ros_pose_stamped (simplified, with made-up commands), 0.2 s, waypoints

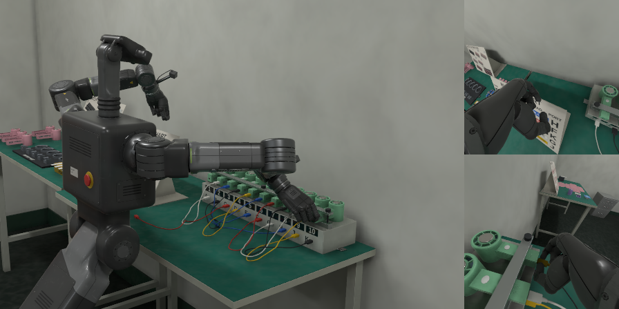R 551 -294 101, 44 -7 -90, -8 -100 4, 2, tips 19 34 106, 19 57 108, 7 45 62, -10 43 56, -22 42 51. L 472 427 321, 15 -26 -95, -65 -75 10, 13, tips 17 -27 107, 17 -67 108, 7 -43 74, -10 -40 66, -22 -40 59. Base. Camera -778 -1542 776, 61 76 -25, 78 -62 1
right_pose: {position: {x: 0.5506, y: -0.2943, z: 0.1014}, orientation: {x: 0.973, y: -0.036, z: 0.226, w: 0.028}}
right_gripper: {position: 0.0019}
right_thumb: {thumb_x: 0.0188, thumb_y: 0.0341, thumb_z: 0.1063}
right_index: {index_x: 0.0186, index_y: 0.0566, index_z: 0.1080}
right_middle: {middle_x: 0.0067, middle_y: 0.0455, middle_z: 0.0623}
right_ring: {ring_x: -0.0098, ring_y: 0.0431, ring_z: 0.0562}
right_little: {little_x: -0.0220, little_y: 0.0415, little_z: 0.0513}
left_pose: {position: {x: 0.4721, y: 0.4270, z: 0.3213}, orientation: {x: 0.929, y: -0.339, z: 0.114, w: 0.097}}
left_gripper: {position: 0.0134}
left_thumb: {thumb_x: 0.0168, thumb_y: -0.0269, thumb_z: 0.1066}
left_index: {index_x: 0.0171, index_y: -0.0675, index_z: 0.1079}
left_middle: {middle_x: 0.0065, middle_y: -0.0432, middle_z: 0.0743}
left_ring: {ring_x: -0.0099, ring_y: -0.0401, ring_z: 0.0659}
left_little: {little_x: -0.0216, little_y: -0.0396, little_z: 0.0591}
base: {forward: 0.0000, left: 0.0000, turn_left: 0.000}

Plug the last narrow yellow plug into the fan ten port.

right_pose: {position: {x: 0.5520, y: -0.2948, z: 0.1027}, orientation: {x: 0.973, y: -0.037, z: 0.227, w: 0.032}}
right_gripper: {position: 0.0000}
right_thumb: {thumb_x: 0.0220, thumb_y: 0.0551, thumb_z: 0.0933}
right_index: {index_x: 0.0233, index_y: 0.0364, index_z: 0.0923}
right_middle: {middle_x: 0.0067, middle_y: 0.0455, middle_z: 0.0622}
right_ring: {ring_x: -0.0099, ring_y: 0.0433, ring_z: 0.0560}
right_little: {little_x: -0.0217, little_y: 0.0415, little_z: 0.0513}
left_pose: {position: {x: 0.4720, y: 0.4270, z: 0.3213}, orientation: {x: 0.931, y: -0.333, z: 0.116, w: 0.095}}
left_gripper: {position: 0.0135}
left_thumb: {thumb_x: 0.0164, thumb_y: -0.0269, thumb_z: 0.1065}
left_index: {index_x: 0.0169, index_y: -0.0674, index_z: 0.1078}
left_middle: {middle_x: 0.0065, middle_y: -0.0435, middle_z: 0.0739}
left_ring: {ring_x: -0.0100, ring_y: -0.0400, ring_z: 0.0657}
left_little: {little_x: -0.0213, little_y: -0.0395, little_z: 0.0588}
base: {forward: -0.0002, left: -0.0001, turn_left: 0.001}
